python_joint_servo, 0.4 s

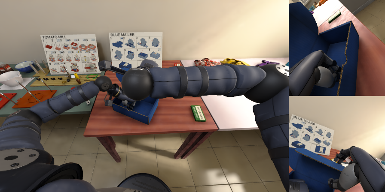R joints 97 0 -85 112 35 -106 113, 479 126 249, 46 21 -86, 89 -16 43, 51, tips 15 14 124, 24 79 126, 6 82 125, -10 40 66, -21 39 60. L joints 38 58 -44 112 80 -63 -23, 470 205 15, 1 -1 -100, -46 89 -1, 0, tips 15 -50 118, 24 -43 123, 6 -35 121, -10 -42 60, -22 -41 55. Torso joints 612. Base. Camera 123 22 524, 66 19 -73, 28 -96 0
right.servo_j([1.698, 0.007, -1.489, 1.954, 0.608, -1.856, 1.971])
right.gripper.move(0.051)
right.move_thumb(0.015, 0.014, 0.124)
right.move_index(0.024, 0.079, 0.126)
right.move_middle(0.006, 0.082, 0.125)
right.move_ring(-0.010, 0.040, 0.066)
right.move_little(-0.021, 0.039, 0.060)
left.servo_j([0.657, 1.015, -0.766, 1.962, 1.401, -1.095, -0.402])
left.gripper.move(0.000)
left.move_thumb(0.015, -0.050, 0.118)
left.move_index(0.024, -0.043, 0.123)
left.move_middle(0.006, -0.035, 0.121)
left.move_ring(-0.010, -0.042, 0.060)
left.move_little(-0.022, -0.041, 0.055)
torso.move(0.612)
base.move(0.000, 0.000, 0.000)

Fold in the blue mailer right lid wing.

right.servo_j([1.564, 0.360, -1.346, 2.059, 0.581, -1.523, 1.948])
right.gripper.move(0.050)
right.move_middle(0.006, 0.080, 0.125)
left.servo_j([0.645, 1.008, -0.777, 1.945, 1.390, -1.087, -0.417])
left.move_thumb(0.009, -0.045, 0.119)
left.move_index(0.030, -0.052, 0.126)
left.move_middle(0.000, -0.049, 0.129)
left.move_little(-0.021, -0.041, 0.055)
torso.move(0.610)
